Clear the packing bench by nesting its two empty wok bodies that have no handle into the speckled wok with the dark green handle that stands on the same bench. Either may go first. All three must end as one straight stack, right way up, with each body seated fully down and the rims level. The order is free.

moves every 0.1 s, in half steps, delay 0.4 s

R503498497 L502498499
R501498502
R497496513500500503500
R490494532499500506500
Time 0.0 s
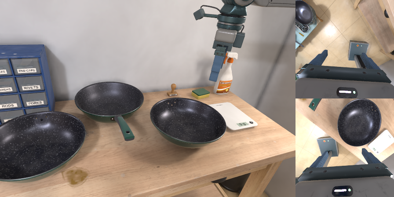C530 R556550386499600500542500591110e647494393 L452551209500600500542500591110e510449157

R483492558498498510500
R479492587497498513500
R479496616497498515500
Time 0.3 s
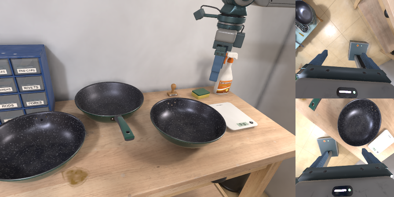C530 R556550386500600500542500591110e647494393 L452551209500600500542500591110e510449157

R485506639496500517500
R492520657494500518500
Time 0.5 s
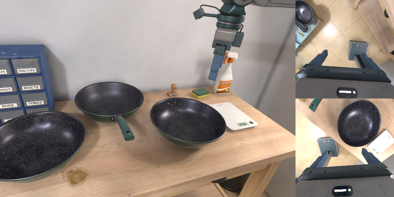C530 R556550388498600499542501591110e647496394 L452551209500600500542500591110e510449157

R505538670491502515500
R517562672487502513500
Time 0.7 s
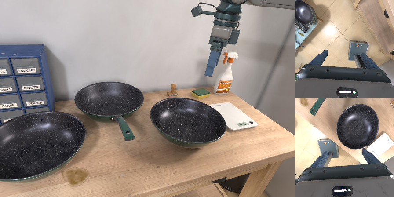C530 R554550394495600499541503591110e647499395 L452551209500600500542500591110e510449157

R533588667485502510500e471632524
R545614652482502507500
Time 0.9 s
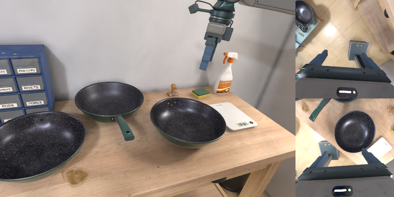C530 R552550404491600497541506591110e647507398 L452551209500600500542500591110e510449157

R551636631480500504500
R555650605477500501500
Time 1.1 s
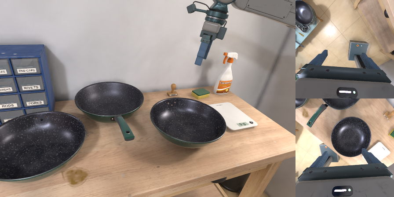C530 R552552418486599495541511591110e646516400 L452551209500600500542500591110e510449157

R555656576473498499500
R552652551475498498500
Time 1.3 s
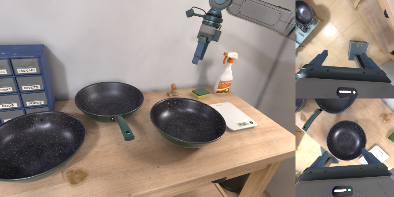C530 R553558432483598490541516590110e644525402 L452551209500600500542500591110e510449157

R544638528476496496500
R537616514479496497500
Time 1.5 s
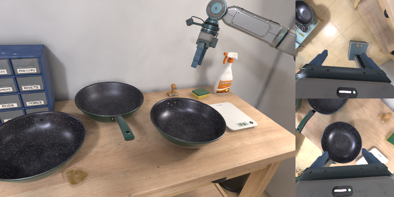C530 R557568443481597485541522589110e641537404 L452551209500600500542500591110e510449157

R528588503485498497500
R519556498490498498500
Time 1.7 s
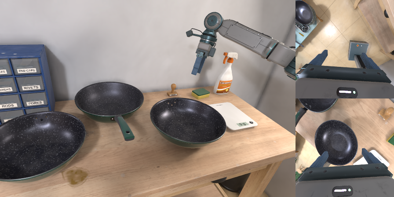C530 R561580451481595478540529587110e638547404 L452551209500600500542500591110e510449157

hold
R505510496
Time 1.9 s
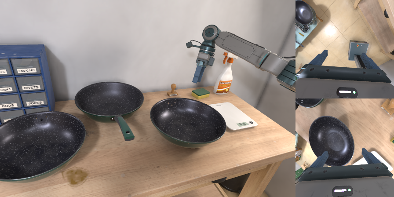C530 R565592454481594470540535585110e635555403 L452551209500600500542500591110e511449157

R503500497500500500500
hold
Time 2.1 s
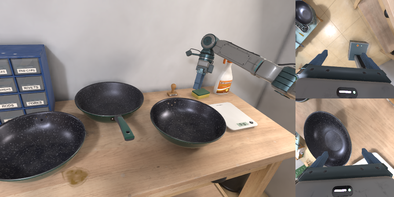C530 R567601455482592465539539583110e632561403 L452551209500600500542500591110e510449157

hold
hold
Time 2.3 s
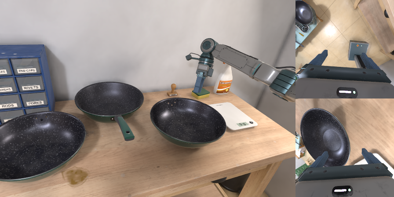C530 R568604455483591463539541583110e631562402 L452551209500600500542500591110e511449157

hold
R502496496
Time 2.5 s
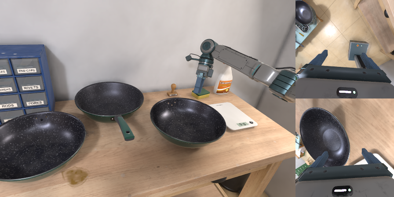C530 R568604455483591463539541583110e631563402 L452551209500600500542500591110e511449157

R502494493
R502492493
hold
R502494496
hold
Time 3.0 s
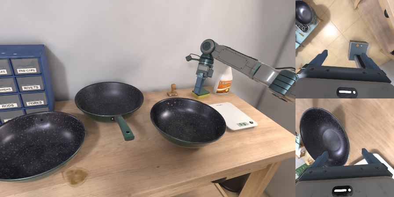C530 R568605455483591463539541583110e631563402 L452551209500600500542500591110e510449157

hold
R501506494500500500460
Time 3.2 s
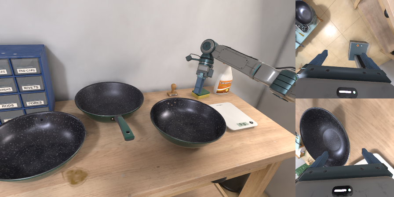C530 R569604455483591463539541583110e632562402 L452551209500600500542500591110e511449157

R501518492500500500460
R498536488500500500460
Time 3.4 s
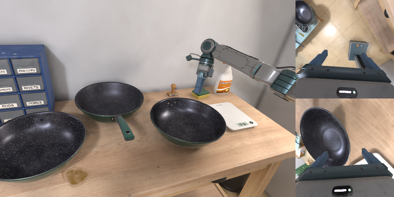C530 R569604455483591463539541583110e632562402 L452551209500600500542500591110e511449157

R499552486500500500460
R497566484500500500465
R496576483
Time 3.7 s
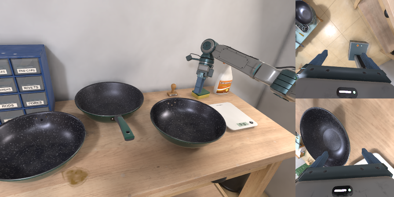C530 R569604455483591463539541583110e632562402 L452551209500600500542500591110e511449157

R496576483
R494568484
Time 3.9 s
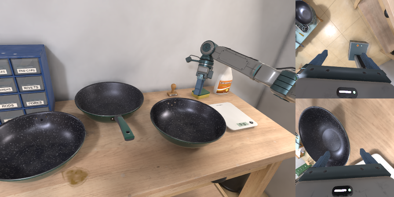C530 R568607454483591463539541583087e632563402 L452551209500600500542500591110e511449157

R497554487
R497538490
